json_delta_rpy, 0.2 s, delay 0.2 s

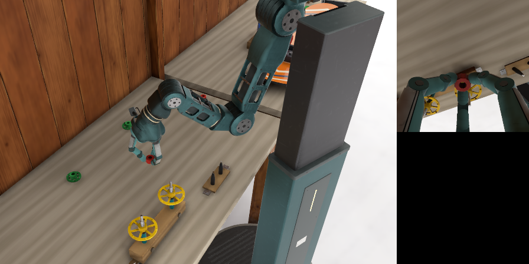R 169 380 999, 1 0 -100, -49 -87 0, 22, tips 0 -19 152, 16 9 152, -17 10 152. Base. Camera -664 793 1855, 63 -45 -63, -57 -82 1

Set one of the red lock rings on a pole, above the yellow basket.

{"arm": {"position": {"x": -45.2, "y": 33.6, "z": 1.9}, "rotation": {"roll": -0.4, "pitch": 0.1, "yaw": 5.2}, "grip": 0.05}}
